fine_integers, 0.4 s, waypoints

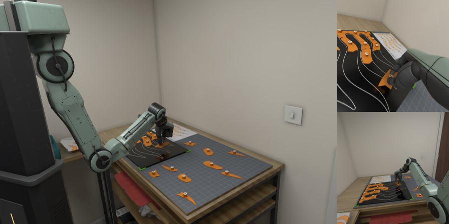R 576 -152 81, 3 16 -99, 100 -6 2, 1, tips 20 41 149, 22 70 150, 8 53 81, -13 49 72. Base. Camera -531 -688 628, 88 38 -29, 38 -92 -7
57596,-15185,8136,-22069,-20905,-2075,143,2019,4060,14865,2169,6973,15018,827,5252,8128,-1320,4948,7203,0,0,0

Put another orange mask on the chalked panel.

59409,-3610,7703,-15306,-25788,-1655,55,2117,4564,14748,2232,6529,14874,825,5247,8109,-1321,4950,7193,10,0,1
